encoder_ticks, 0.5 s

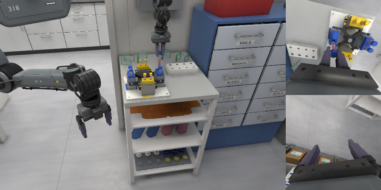R joints 20 -7 -42 82 37 -104 6, 463 14 132, 0 0 -100, 0 100 0, 94. L joints 20 109 -61 119 -47 -1 -104, 234 542 207, 0 -1 -100, -50 -87 0, 21. Torso joints 609. Base. Camera 1000 -174 679, -64 49 -59, 62 79 -1
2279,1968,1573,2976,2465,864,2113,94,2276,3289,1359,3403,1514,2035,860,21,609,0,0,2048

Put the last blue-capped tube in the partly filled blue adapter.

2279,1968,1573,2976,2465,864,2113,94,2236,3199,1325,3332,1571,1981,826,34,609,0,0,2048
